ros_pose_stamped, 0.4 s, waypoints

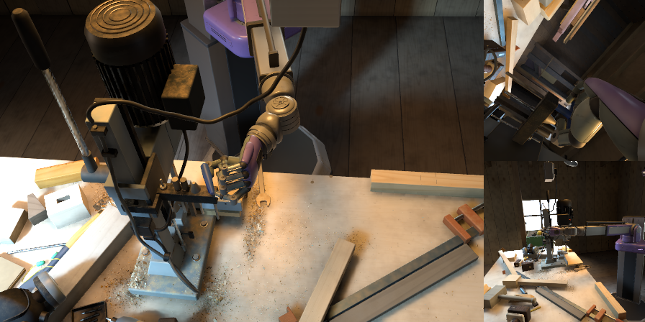R 655 -567 375, -34 -94 -3, 94 -34 3, 18, tips 17 22 104, 17 74 105, 6 36 86, -9 31 78, -18 32 69. Camera 1225 -795 1174, -56 31 -77, 59 80 -10
pose: {position: {x: 0.6555, y: -0.5666, z: 0.3748}, orientation: {x: 0.594, y: 0.403, z: -0.565, w: 0.408}}
gripper: {position: 0.0176}
thumb: {thumb_x: 0.0167, thumb_y: 0.0222, thumb_z: 0.1043}
index: {index_x: 0.0168, index_y: 0.0736, index_z: 0.1055}
middle: {middle_x: 0.0063, middle_y: 0.0360, middle_z: 0.0856}
ring: {ring_x: -0.0088, ring_y: 0.0308, ring_z: 0.0778}
little: {little_x: -0.0181, little_y: 0.0324, little_z: 0.0693}

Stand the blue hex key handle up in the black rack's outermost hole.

pose: {position: {x: 0.6766, y: -0.5089, z: 0.3885}, orientation: {x: 0.594, y: 0.402, z: -0.565, w: 0.408}}
gripper: {position: 0.0173}
thumb: {thumb_x: 0.0165, thumb_y: 0.0220, thumb_z: 0.1043}
index: {index_x: 0.0171, index_y: 0.0733, index_z: 0.1056}
middle: {middle_x: 0.0058, middle_y: 0.0362, middle_z: 0.0860}
ring: {ring_x: -0.0089, ring_y: 0.0310, ring_z: 0.0777}
little: {little_x: -0.0179, little_y: 0.0327, little_z: 0.0703}
